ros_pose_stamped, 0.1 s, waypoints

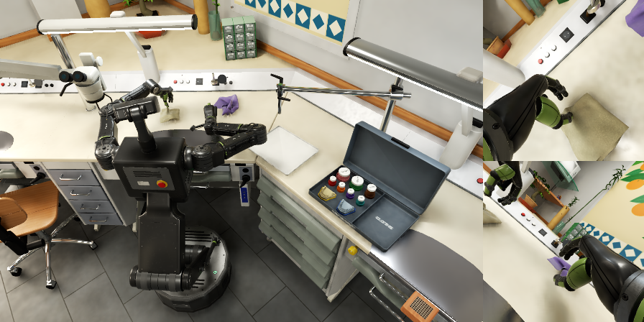R 588 -144 65, 71 5 -70, 68 19 71, 41, tips 15 19 124, 24 75 125, 7 75 125, -10 40 66, -22 39 60. L 696 136 66, 2 -1 -100, -99 12 -3, 35, tips 15 -22 124, 24 -72 125, 7 -72 125, -10 -40 66, -21 -39 59. Base. Camera -938 -536 1235, 69 10 -71, 8 -99 -6
right_pose: {position: {x: 0.5877, y: -0.1440, z: 0.0654}, orientation: {x: 0.581, y: 0.716, z: 0.264, w: 0.283}}
right_gripper: {position: 0.0412}
right_thumb: {thumb_x: 0.0146, thumb_y: 0.0189, thumb_z: 0.1240}
right_index: {index_x: 0.0238, index_y: 0.0752, index_z: 0.1253}
right_middle: {middle_x: 0.0068, middle_y: 0.0751, middle_z: 0.1253}
right_ring: {ring_x: -0.0098, ring_y: 0.0400, ring_z: 0.0661}
right_little: {little_x: -0.0216, little_y: 0.0387, little_z: 0.0596}
left_pose: {position: {x: 0.6958, y: 0.1360, z: 0.0657}, orientation: {x: -0.661, y: 0.750, z: -0.013, w: 0.005}}
left_gripper: {position: 0.0351}
left_thumb: {thumb_x: 0.0150, thumb_y: -0.0218, thumb_z: 0.1242}
left_index: {index_x: 0.0236, index_y: -0.0720, index_z: 0.1251}
left_middle: {middle_x: 0.0066, middle_y: -0.0718, middle_z: 0.1254}
left_ring: {ring_x: -0.0098, ring_y: -0.0400, ring_z: 0.0657}
left_little: {little_x: -0.0213, little_y: -0.0393, little_z: 0.0595}
base: {forward: 0.0000, left: 0.0000, turn_left: 0.000}

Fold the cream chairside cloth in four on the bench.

right_pose: {position: {x: 0.5885, y: -0.1443, z: 0.0663}, orientation: {x: 0.581, y: 0.716, z: 0.264, w: 0.283}}
right_gripper: {position: 0.0410}
right_thumb: {thumb_x: 0.0147, thumb_y: 0.0187, thumb_z: 0.1240}
right_index: {index_x: 0.0238, index_y: 0.0744, index_z: 0.1253}
right_middle: {middle_x: 0.0068, middle_y: 0.0752, middle_z: 0.1253}
right_ring: {ring_x: -0.0098, ring_y: 0.0399, ring_z: 0.0656}
right_little: {little_x: -0.0214, little_y: 0.0388, little_z: 0.0597}
left_pose: {position: {x: 0.6958, y: 0.1360, z: 0.0357}, orientation: {x: -0.702, y: 0.712, z: -0.004, w: 0.000}}
left_gripper: {position: 0.0377}
left_thumb: {thumb_x: 0.0151, thumb_y: -0.0203, thumb_z: 0.1242}
left_index: {index_x: 0.0236, index_y: -0.0732, index_z: 0.1251}
left_middle: {middle_x: 0.0066, middle_y: -0.0725, middle_z: 0.1253}
left_ring: {ring_x: -0.0099, ring_y: -0.0407, ring_z: 0.0653}
left_little: {little_x: -0.0210, little_y: -0.0392, little_z: 0.0594}
base: {forward: -0.0002, left: 0.0000, turn_left: 0.000}
